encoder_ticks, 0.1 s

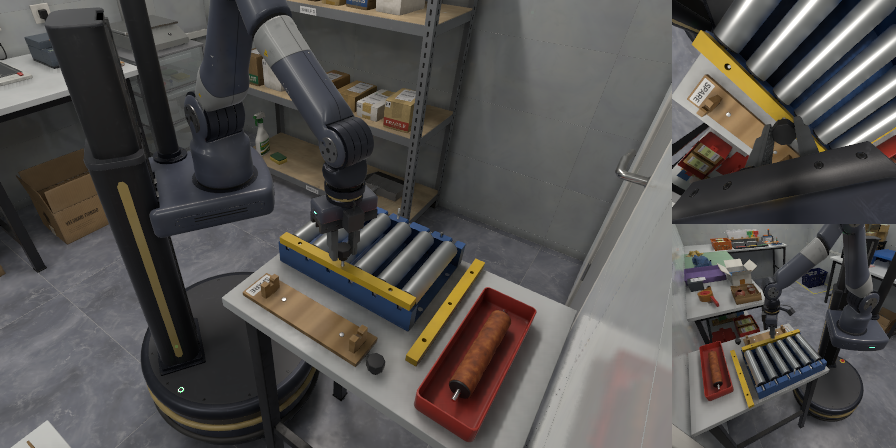R joints 71 36 89 0 54 -165, 207 -423 888, 0 -1 -100, 100 8 0, 30. Torso joints 460. Base. Camera -48 -989 1430, 31 73 -61, 93 -38 1
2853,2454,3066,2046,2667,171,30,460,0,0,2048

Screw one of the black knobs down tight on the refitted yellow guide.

2854,2457,3066,2046,2663,171,0,460,0,0,2048
